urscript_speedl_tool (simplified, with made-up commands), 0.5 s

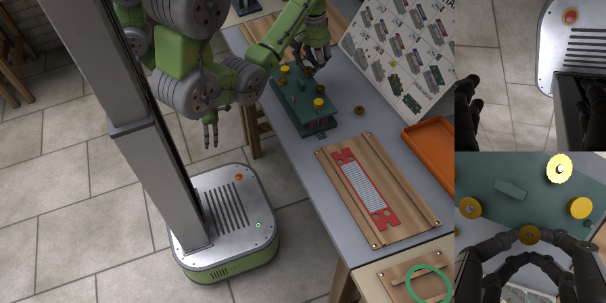R 147 711 842, 0 100 -1, -67 1 75, 20, tips 19 -18 145, 18 17 146, -18 3 145, -18 -6 145. L -251 1076 953, -27 96 5, 28 12 -95, 126, tips 18 74 147, 18 -74 147, -18 -74 147, -18 74 147. Base. Camera 1601, -12 78 61, 99 15 0

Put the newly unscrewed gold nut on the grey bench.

right: speedl(in_tool([-0.001, 0.001, -0.023, 0.00, 0.00, 0.00]), a=5)
right: rq_move(245)
right: set_thumb([0.000, 0.000, 0.000])
right: set_index([0.000, 0.000, 0.000])
right: set_middle([0.000, 0.000, 0.000])
right: set_ring([0.000, 0.000, 0.000])
left: speedl(in_tool([0.000, 0.000, 0.000, 0.00, 0.00, 0.00]), a=5)
left: rq_move(0)
left: set_thumb([0.000, 0.000, 0.000])
left: set_index([0.000, 0.000, 0.000])
left: set_middle([0.000, 0.000, 0.000])
left: set_ring([0.000, 0.000, 0.000])
set_base([0.000, 0.000, 0.000])
